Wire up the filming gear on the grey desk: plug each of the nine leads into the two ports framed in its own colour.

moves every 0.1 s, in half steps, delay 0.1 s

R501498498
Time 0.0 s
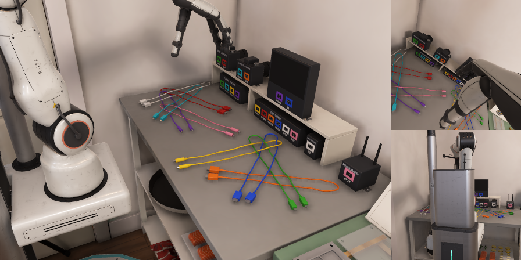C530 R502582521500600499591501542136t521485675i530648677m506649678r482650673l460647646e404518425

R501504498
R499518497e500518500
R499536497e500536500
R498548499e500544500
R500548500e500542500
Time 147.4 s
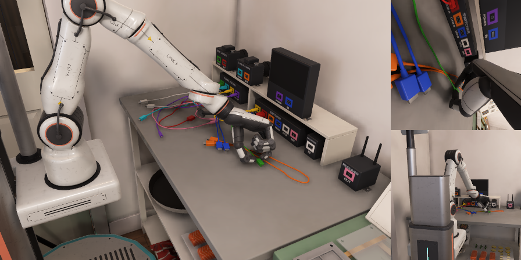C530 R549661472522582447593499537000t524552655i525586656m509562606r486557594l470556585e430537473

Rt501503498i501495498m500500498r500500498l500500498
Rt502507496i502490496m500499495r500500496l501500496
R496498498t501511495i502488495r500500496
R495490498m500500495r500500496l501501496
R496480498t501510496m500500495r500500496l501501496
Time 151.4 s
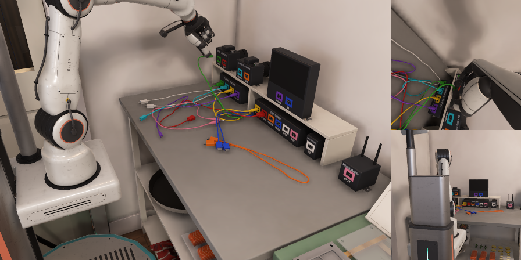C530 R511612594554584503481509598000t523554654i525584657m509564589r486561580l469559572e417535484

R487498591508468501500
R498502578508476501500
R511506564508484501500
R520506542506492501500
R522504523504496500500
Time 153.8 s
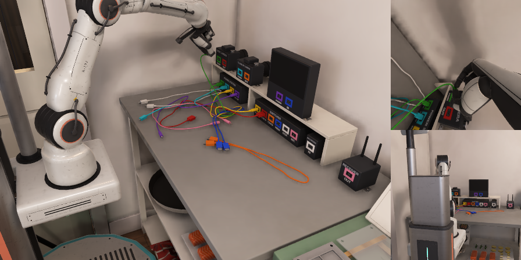C530 R514620619550583523461498592000t524554654i526583657m509564589r485562579l469559572e431544500

R504520500506504501500
R504520500505502502500
R505522498505502502500
R509516500504502500500
R516504503
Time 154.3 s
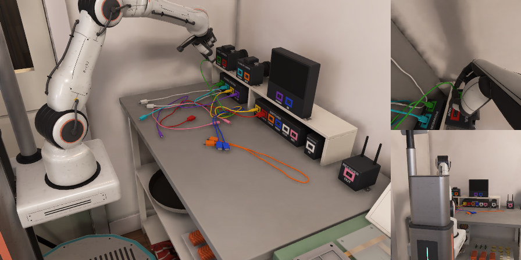C530 R516626620550583526463493593000t526554655i527583657m509564589r485562579l469559572e432545500

R517498506
R512498503
R506498501
R506494501
R504496502
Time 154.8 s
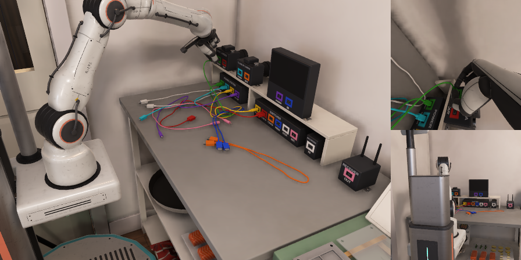C530 R520627621550582526463493593000t526554655i527583657m509564589r485562579l469559572e434547502

R503498499
hold
hold
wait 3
R500498500
R498498504
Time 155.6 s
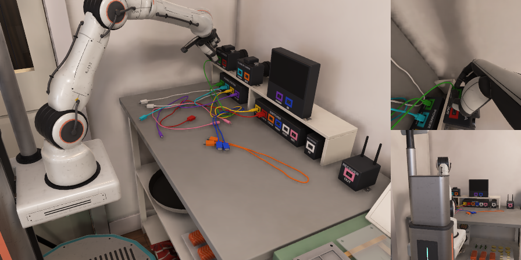C530 R520626622550582526463493593000t527553655i527583656m509564589r485562579l469559572e435547502

R501498503
R504498502
hold
hold
R505498498500496500500
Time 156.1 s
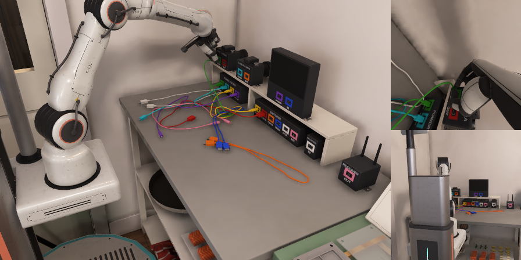C530 R520626622550582526464493593000t527553655i526582656m509564589r485562579l469559572e435547503

R509498500500492500500
R511498500500492500500
R513498501500492500500
R514500502
R516502503
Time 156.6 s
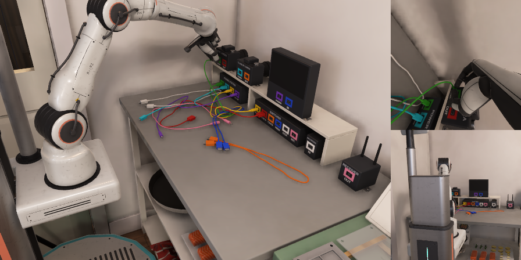C530 R520626622548583529458493590000t528553655i527582656m509564589r485562579l469559572e437549503

R514502502500498500500
hold
hold
hold
R507500499505500494500
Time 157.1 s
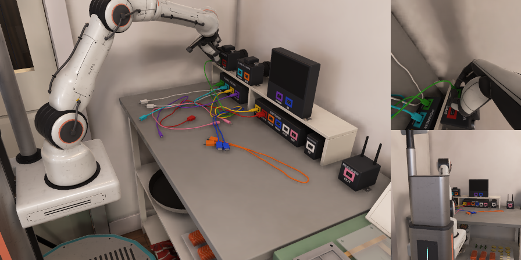C530 R521627623547583529457493590000t530553655i527582656m509564589r485562579l469559572e438550504

R507500499506500492500
R511496500499500502500
R513494501494500513500
R511498500499502502500t500530481i505473482
R509502500506502487500
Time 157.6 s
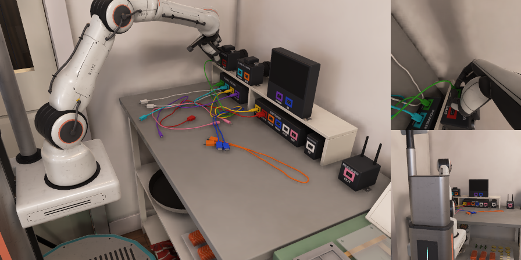C530 R521626623546584529457492590000t530553655i527582656m509564589r485562579l469559572e439550504

R509498500502500496500
R513494501495500511500
R513496499499500508500
R512498499503502497500
R512500499503502493500
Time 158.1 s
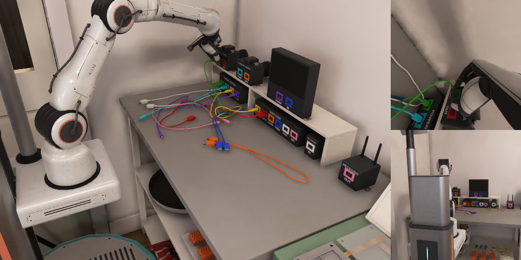C530 R521627623546584529457492590000t530553655i526582656m509564589r485562579l469559572e439550505

hold
hold
R507498499
R501496498
hold
hold
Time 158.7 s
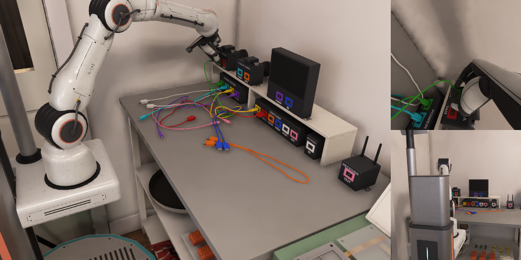C530 R521627623548583529457493590000t530553655i526582656m509564589r485562579l469559572e438549504

Rt499523487i504479488
Rt499508496i501492496
Rt500499500i500501500
hold
Rt500498500i500503500
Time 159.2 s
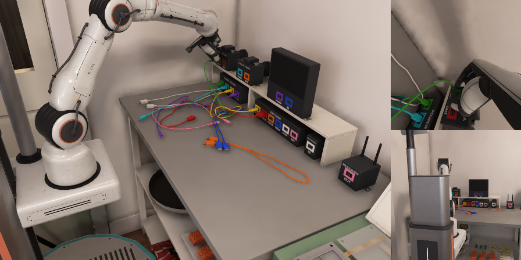C530 R521627623548583529457493590000t530553655i526582656m509564589r485562579l469559572e438549504

Rt500497500
Ri500501500
R497496497t498498500m500498507r501497504l501498505
Rt496498500m500499508r501495506l500498504
R494498495m500500508r500499507l501498508
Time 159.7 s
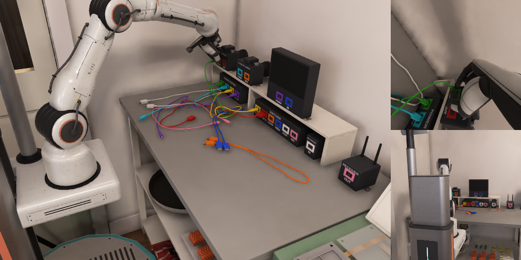C530 R522626623548583529457493590002t529550655i526584656m509563591r485561580l469558573e438549504

R488498492t497499500i499501501m500500509r500499504l501499505
R482500492497500497500m500500503r500500503
R477504492492500494500m499500503r500500503l501500502
R478508495492502494500t499500500m499500503r500500503l500500502
R486508498494502495500m500500503r500500503l500500502
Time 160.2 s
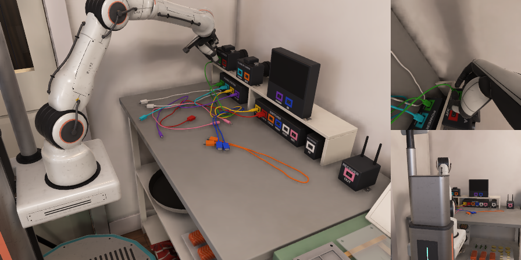C530 R518627622550582527457496590004t525548655i525585657m509562601r486558588l469556580e435547503

Rm500500503r500500503l500500503
R499500497498500499500m500500502r500500503
R499498497
Rr500499502l501499501
Rt500503500i500497500
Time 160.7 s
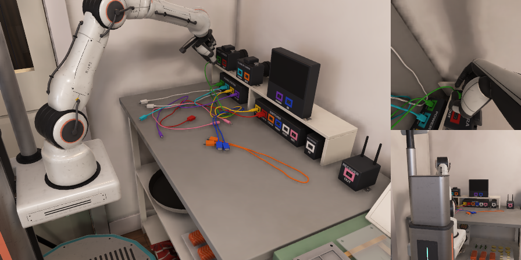C530 R517629622552582524458500591004t524548655i525586657m509562605r486558593l469556584e434547503

R499502493t500505500i501494500
R500506489
R501504492t500504500i501494499
Rt500503500i501494500
R499494497t500503500i500495500
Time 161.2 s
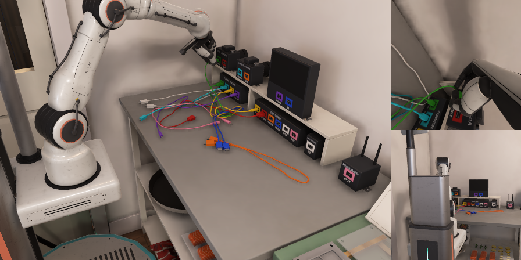C530 R517630621552582524458500591000t524554655i526579657m509562605r486557594l470555585e434547503

R501490498t500504500i500495500
R503488499t501510495i502490494m500500498r500500498l500501498
R504490500t503521488i504480487m500500495r500500496l501500496
R506492501t505530480i507471479r500500496l501501496
R508496501t504530480i506471479m500500495r500500496l501501496
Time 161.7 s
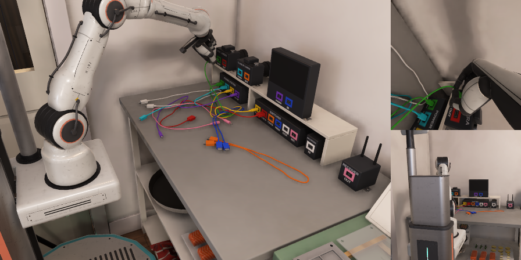C530 R517628621552582524458500591000t526556655i527576657m509562602r486557591l470556582e434547503

R511496500t504530481m500500496r500500496l501501496
R514496502m500500496r500500496
R517494501m500500496r500501496l500501497
R517494501m500500496r500501496l500501497
R515494500m500500496r499501496l500501497
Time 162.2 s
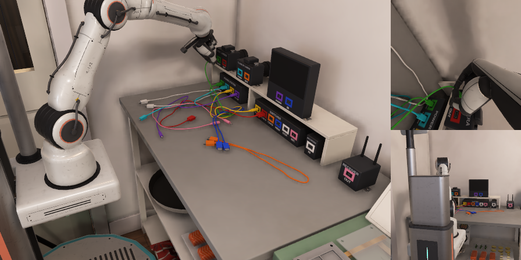C530 R518629622551582524458500591000t526556654i527575656m509562595r486557585l470557577e435548504

Rm500500496r499501496l500501497
hold
Rm500501497r500502498l500501498
R513496499
R507496499
R502496496m500501499r499502499
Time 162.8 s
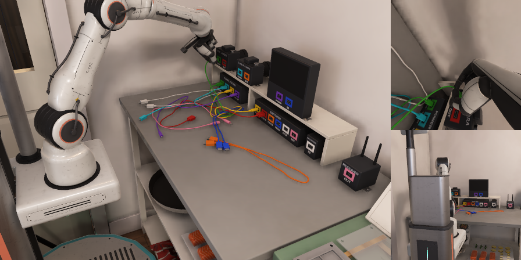C530 R518629622551582524458500591000t526556654i527575656m509563589r486559580l469559573e435548504

R497496497
R495496496
hold
Rt503526484i506475482
Rt502522487i505478486m500501499r500501498l500501499
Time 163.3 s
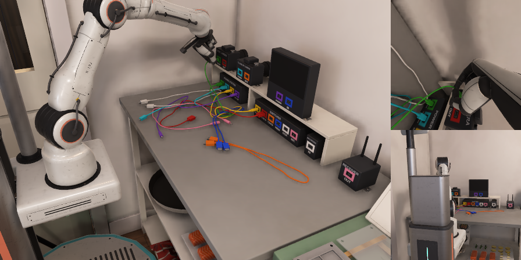C530 R517629621552582524458500591000t526557654i527575656m509564589r485561580l469559572e434547503

Rt502518490i504482489m500501497r500501497l500501498
Rt501514493i503486492m500501498r500502497
R499496497t500511495i502489494m500500501r500501500
R502494496t500508496i502491495m500499503r500500502l501499502
R503494497t499506497i501494497m500499505r500498504l501498504
R505496498t499505498m500498506r500498505l502498505
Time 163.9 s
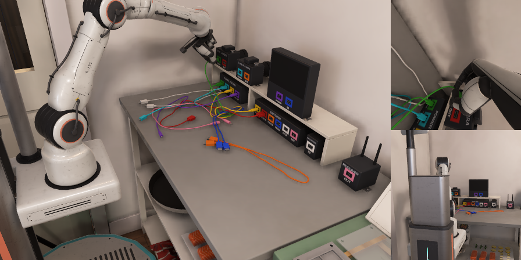C530 R517628621552582524458500591000t526556655i526576657m509564588r486562578l468560571e434547503

R509496500m500499506r500498505l501498504
R511496500t499504498i501495497m500499506r500498505l501499504
R513498501m500500505r500498504l501499504
R516498503t499505498m500500504r500499503
R518498504t499506498r500500502
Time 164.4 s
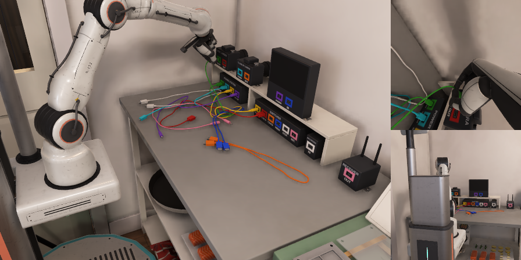C530 R518628622552582524458500591000t526555654i526576657m509562597r486558586l469557578e435548504

R518498504i501494497
R518500504t498507498i501493497
Rt498508498
hold
Rt498509498i501492497
R517498501t499510497i502491496
R509498500
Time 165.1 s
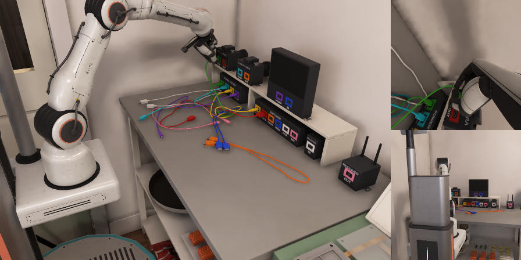C530 R518628622551582524457500590000t527555653i526576656m509562599r486558588l470557579e435548504

R503498497
R497498497t498511496i501489495m500500499r500500499l500500499
R497498497
R496498498t499512495i502488494
hold
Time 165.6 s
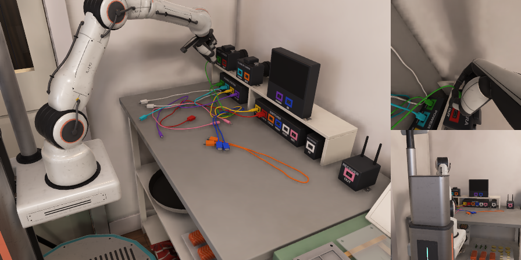C530 R518628622552582524458500591000t527555654i526576657m509562598r486558587l469557579e434547503

Rt500514494i503487493m500500499r500500499
hold
Rt499514493i501487492l501500499
Rt498508495i499493494m500500501r500500501l501500501
Rt498497499i498504498m499500506r500500503l500500502
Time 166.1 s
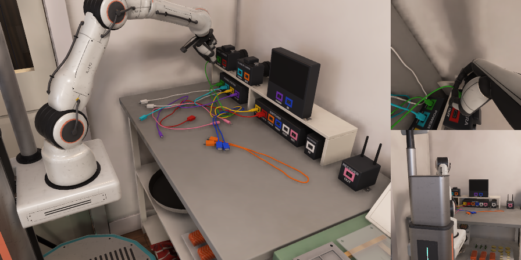C530 R518628622552582524458500591000t526556655i527575657m509562597r486558586l470557578e434547503

Rt498490500i498513499m499500503r500497505l500499502
Rt498488501i498514500m500500503r500498505l500500502
Rt499490501m500500503r499500503l500500502
Rt500496500i500503500r500501502l500500502
Rm500500503r500501502l500500502
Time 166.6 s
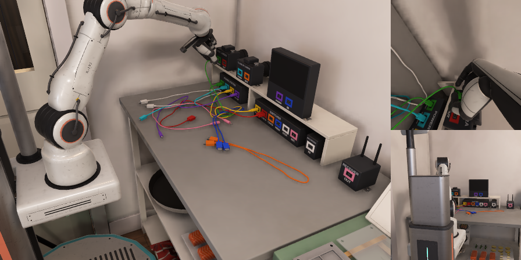C530 R517628622552582524458500591011t524544655i525590656m509562603r486557592l469556582e434547503

R500494496t500501500i500499500m500500502l501500502
R492482494500502500500l501500502
R484468491499506502500
R474464484501518507500l500499501
R469466477501528512500
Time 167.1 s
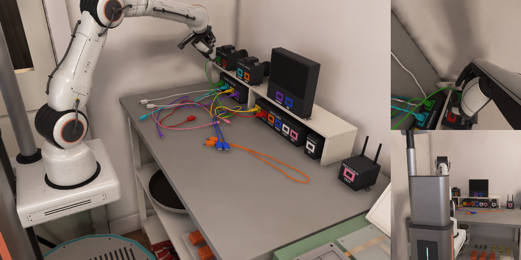C530 R515624621552583522461500592010t524544655i525590656m509562605r486557594l470556584e433546502

R469476473502538516500
R476486471504544520500
R480494471506546520500
R482496468506546520500
R483500464508548521500
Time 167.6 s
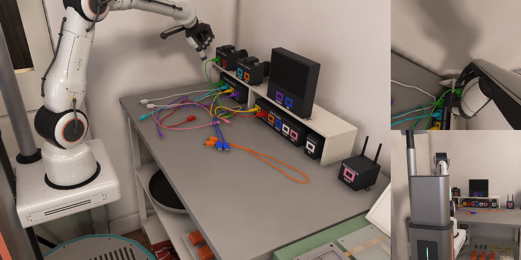C530 R508620613543590507499492600010t524544655i525590656m509562605r486557594l469555585e424540496

R485504460511548520500
R487508457512548521500
R488510455512548521500
R487514450511548520500
R488516449511548518500
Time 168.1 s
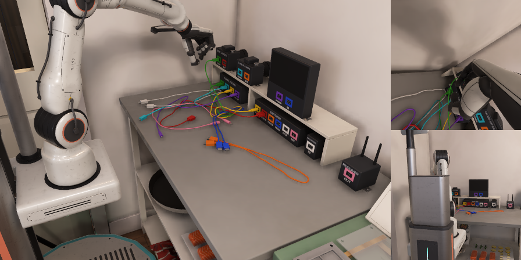C530 R504623602525597502545486588010t524544655i525590656m509562605r486557594l469555585e418536489

R489516447511550518500
R487518446512550517500
R486520443512550517500
R486520439513550515500
R487520437514550513500
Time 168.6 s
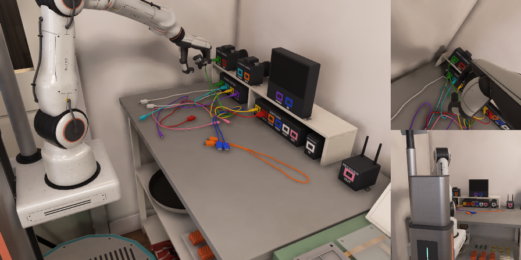C530 R499628588511599508582487556010t524544655i525590656m509562605r486557594l469555585e412534482

R485522436515550511500
R483524431515552511500
R482524428516552509500
R479524425516550507500
R478526422517550506500
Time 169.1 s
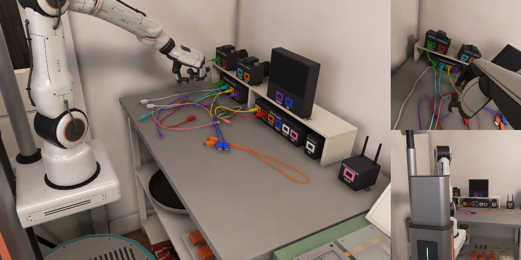C530 R495634572508598520599490510010t524544655i525590656m509562605r486557594l469555585e405532473

R477526419518552504500
R475528419518552504500
R476532421516550503500
R477536419517550501500
R478544422517548501500
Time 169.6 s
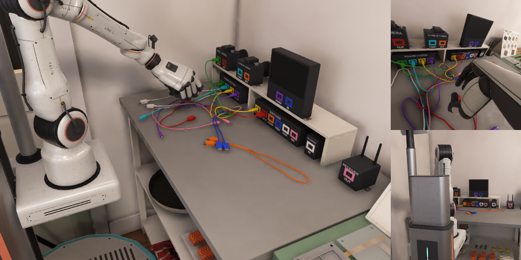C530 R489641551519593533592495462010t524544655i525590656m509562605r486557594l469555585e399532463

R480552427515546500500
R488558449509532500500
R499556473502516501500
R503538488
hold
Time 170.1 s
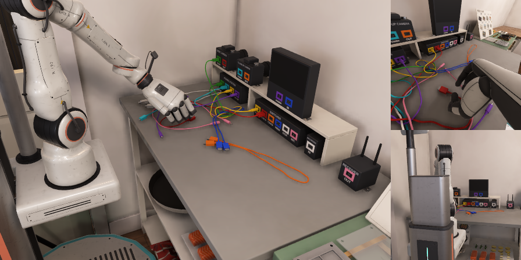C530 R486654538529589536578500437010t524544655i525590656m509562605r486557594l469555585e399532464

R499500497
hold
hold
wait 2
R502500501
hold
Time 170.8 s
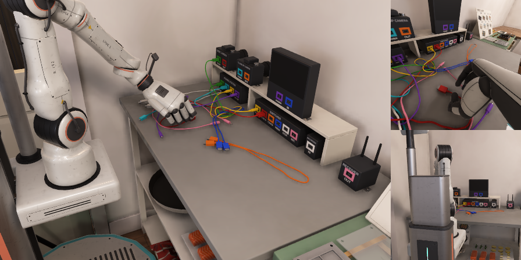C530 R486655538529589535578499437010t524544655i525590656m509562605r486557594l469555585e400532466

hold
hold
R503498499497490501500t500497500i499502500
R505498502494478504500
R507496503493474506500
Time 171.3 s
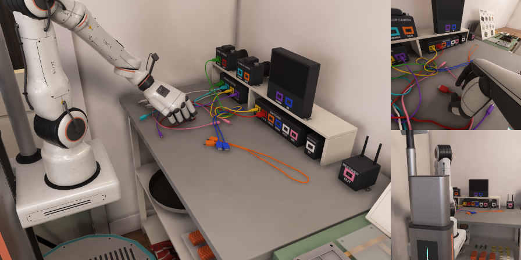C530 R487655539526590535581499441012t524543655i525590656m509562605r486557594l469555585e400532466

R508498506493476506500i500501500
R515506516497484503500
R522516523
R522522523
R517524516
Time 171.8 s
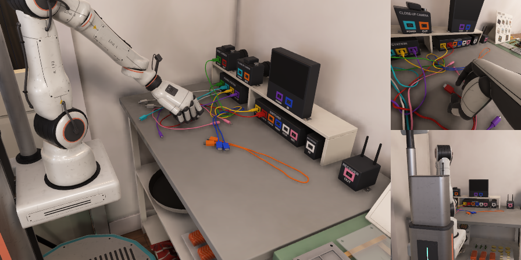C530 R490658543518592535589500454014t524541655i525592657m509562605r486557594l469555585e401532467

R509520509
R505516502
R502512501
R500510500
hold
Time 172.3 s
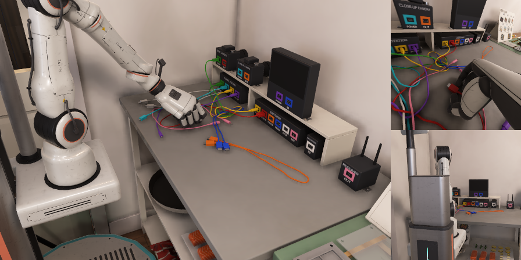C530 R493663545518592535589500454014t524541654i525592656m509562605r486557594l469555585e406532474

hold
Rt500503501i500498501
Rt500505501i500496501
Ri500495500
Ri501495500
Rt500502500i501495500
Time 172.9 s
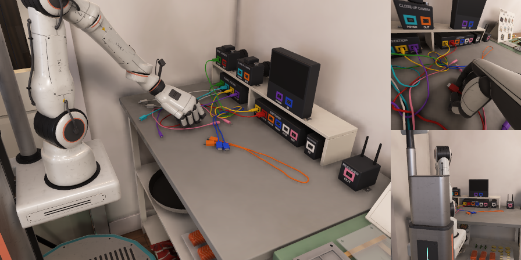C530 R492663545518592535589500454008t525546655i525588656m509562605r486557594l469555585e406532474

Rt500497500i500499500
Rt500502498i500497498m500500498r500500498l501500498
Rt500507497i501493496m500499495r500500496l501501496
Rt501510496i502491495r500500496
R499494497i501492496m500500495r500500496l501501496
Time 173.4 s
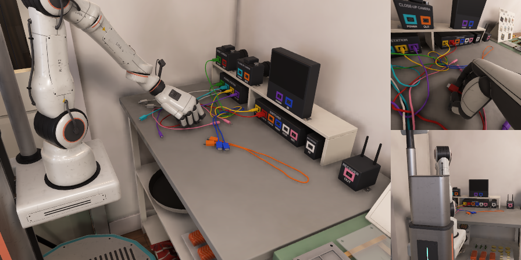C530 R492663545518592535589500454005t525546653i526585655m509561602r486557591l470556582e407532474

R499486497t501510497i502490497m500500495r500500496l501501496
R499478497t501508498i501492498r500500496
R501472498t501504499i501495499m500500496r499501496l500501497
R501466498t501503499i500497498m500500496r499501496l500501497
R501464498m500500496r500501496l500501497
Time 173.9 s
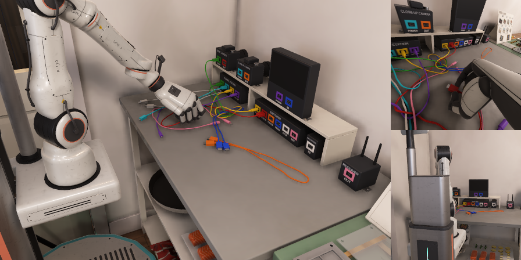C530 R492658545518592535589500454005t525547654i526585656m509561595r486557585l470557577e404532472

R498476499m500501496r500501496l500501497
Rt501505499i501495498m500501497l500501497
R501500498m500502498r499502498
hold
hold
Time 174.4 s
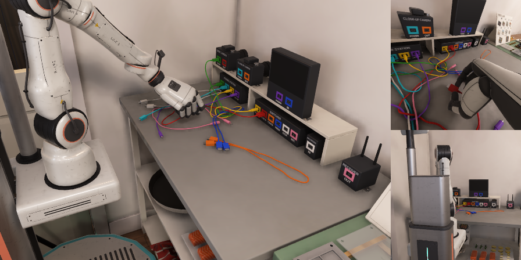C530 R492654545518592535589500454006t525547654i526585656m509563590r486559580l469559572e402532468

Rm500501499r500502499
R499486502500502500500t501508497i501491497m500500501r500501500l500500501
R500462509501506498500t502513495i502487494
R506440527501512498500t502515494i503485493m500500501
R509430548500520500500m500500499r500501499l501500500
R514428566499524502500t502518492i503483491
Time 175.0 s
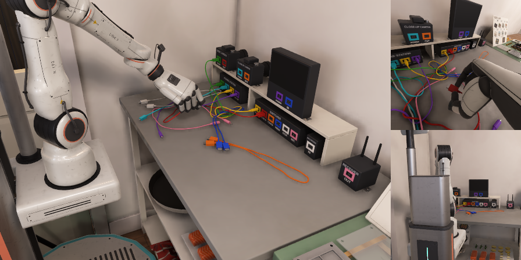C530 R493647547521592534586499450005t525547654i526584656m509564591r486560580l469559573e401532467

R517434574498524504500t503521490i503480489
R520438582500524504500t504524488i504477486
R524448583501522503500t505527486i506475484
R527454587503522503500t505530484i506473482
R528458588503522503500
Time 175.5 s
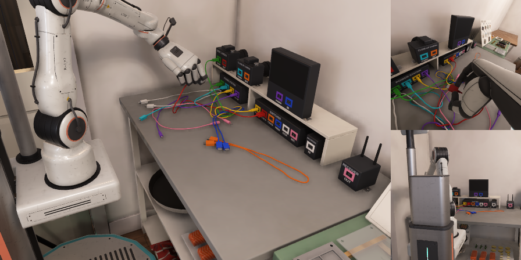C530 R498629568526592528572500431005t524548654i526584656m509563590r486561580l469559573e409534483

R534466590504522502500
R538474590504522502500
R544486588505520502500
R546498582506518501500
R547510570504514500500
